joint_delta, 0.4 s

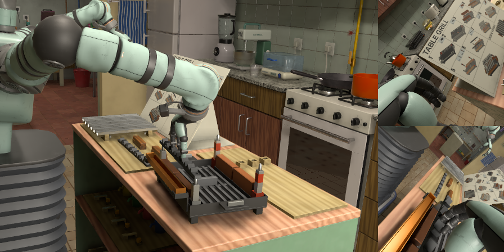R joints 65 111 -77 96 -56 83 61, 366 -463 1004, 1 0 -100, 18 98 0, 50, tips 13 7 104, 17 76 105, 3 63 104. L joints 50 84 -18 99 120 -90 28, 509 369 1118, 0 -1 -100, -90 44 0, 40, tips 13 -13 104, 18 -65 105, 3 -66 105. Torso joints 249. Base. Camera -73 -1350 1340, 44 86 -27, 89 -45 4

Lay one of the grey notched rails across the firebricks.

R497499498501503495499485t501514499i500486500m500501500 L499500501500500501499501t500500500i500500500m500500500
